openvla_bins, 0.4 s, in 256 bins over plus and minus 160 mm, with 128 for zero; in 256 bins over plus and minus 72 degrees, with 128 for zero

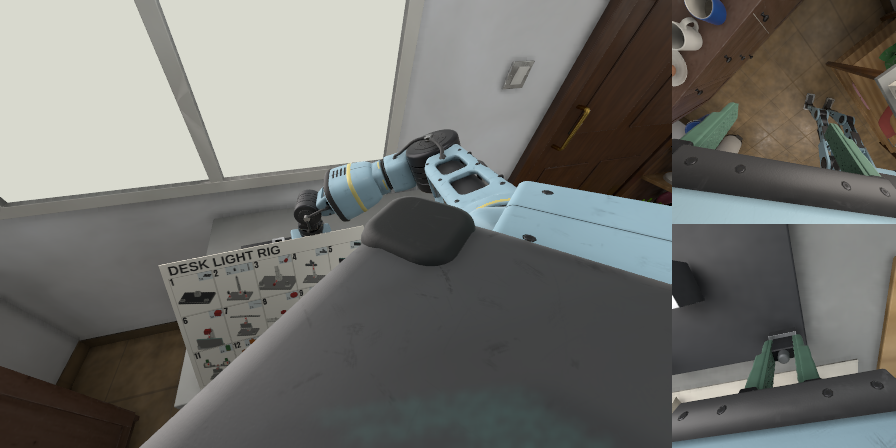R -69 109 753, 0 72 69, 96 -18 20, 23. L -559 321 -13, 0 73 68, 66 -51 55, 110. Base. Head -49 43. Camera 1440, 0 -73 -68

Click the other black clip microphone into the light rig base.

128 127 127 128 128 128 0 128 128 128 128 128 128 255 128 128 128 128 128
